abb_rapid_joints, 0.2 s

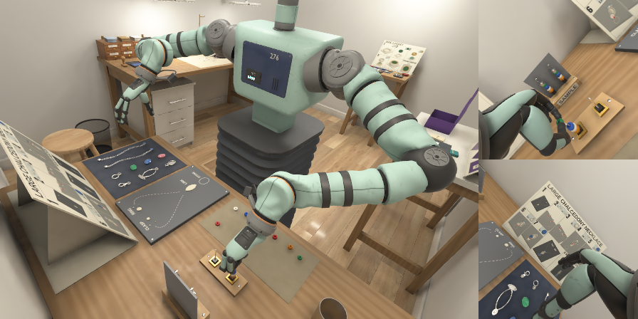R joints 43 66 -37 137 80 -108 103, 414 -217 219, 0 0 -100, 100 0 0, 81, tips 13 -10 103, 18 89 104, 3 90 105. L joints 39 69 -58 112 49 -64 84, 471 286 67, -1 0 -100, -100 -1 1, 2, tips 14 -27 90, 15 -47 92, 5 -37 57. Torso joints 302. Base. Camera 727 471 582, -63 -52 -57, -69 72 10
T_ROB_R: MoveAbsJ [42.9,66.5,-37.2,136.5,79.7,-107.6,102.7], vmax, fine, tool0;
T_ROB_R: g_MoveTo 80.6;
T_ROB_R: Set_thumb [12.7,-10.3,103.3];
T_ROB_R: Set_index [17.8,89.0,104.3];
T_ROB_R: Set_middle [3.4,89.6,105.3];
T_ROB_L: MoveAbsJ [39.2,68.7,-58.3,111.8,49.3,-64.3,84.4], vmax, fine, tool0;
T_ROB_L: g_MoveTo 2.4;
T_ROB_L: Set_thumb [14.4,-27.1,90.1];
T_ROB_L: Set_index [15.4,-47.4,91.8];
T_ROB_L: Set_middle [5.4,-36.8,57.3];
Set_torso [301.8];
Set_base [0.0,0.0,0.0];

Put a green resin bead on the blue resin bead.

T_ROB_R: MoveAbsJ [42.8,66.5,-37.2,136.5,79.7,-107.5,102.7], vmax, fine, tool0;
T_ROB_R: Set_thumb [12.6,-10.3,103.3];
T_ROB_L: MoveAbsJ [38.9,68.5,-58.3,111.8,48.5,-64.3,84.7], vmax, fine, tool0;
T_ROB_L: g_MoveTo 0.4;
T_ROB_L: Set_thumb [14.6,-30.9,89.1];
T_ROB_L: Set_index [16.4,-43.8,89.8];
T_ROB_L: Set_middle [5.4,-36.8,55.8];
